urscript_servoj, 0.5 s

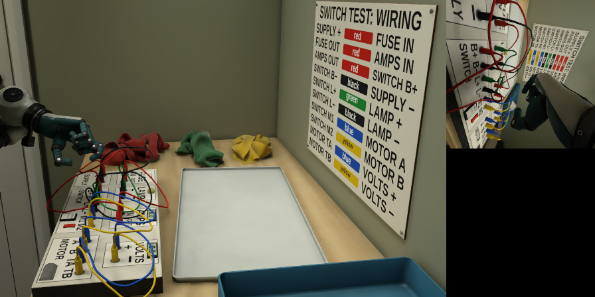R joints -8 7 121 -56 -88 -3, 295 -424 147, -36 -77 -53, 90 -43 2, 22, tips 16 21 107, 17 72 108, 6 44 74, -10 40 66, -22 40 59. Torso joints 348. Base. Camera -321 -1237 503, 78 55 -31, 57 -82 0
servoj([-0.1400, 0.1137, 2.1184, -0.9818, -1.5274, -0.0550])
rq_move(196)
set_thumb([0.016, 0.021, 0.107])
set_index([0.017, 0.072, 0.108])
set_middle([0.006, 0.044, 0.074])
set_ring([-0.010, 0.040, 0.066])
set_little([-0.022, 0.040, 0.059])
set_torso([0.348])
set_base([0.000, 0.000, 0.0000])

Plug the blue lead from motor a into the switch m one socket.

servoj([-0.0620, 0.0486, 2.1600, -1.0307, -1.5594, -0.1783])
rq_move(195)
set_index([0.017, 0.073, 0.108])
set_little([-0.021, 0.039, 0.060])
set_base([0.000, 0.000, -0.0001])
